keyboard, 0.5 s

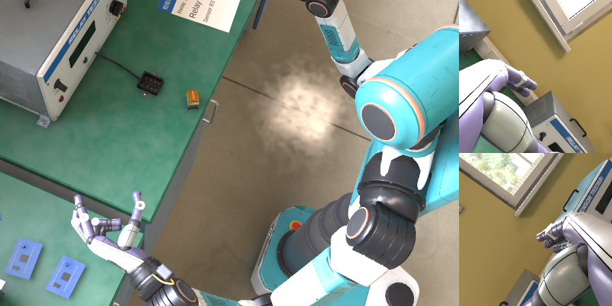R 174 951 900, -97 -13 -20, -20 -4 98, 93, tips 15 -10 122, 21 103 119, 4 105 123, -13 105 119, -28 101 98. L -71 980 313, -10 -5 99, 99 -5 10, 89, tips 15 4 122, 23 -99 121, 6 -100 123, -9 -31 79, -18 -33 71. Camera 1260, 14 91 39, 99 -15 0

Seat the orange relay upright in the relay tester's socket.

R> d1 L> d53 f50 w84 k13 q1 l1 x33 thumb 0 -14 0 index 0 12 2 middle 0 12 0
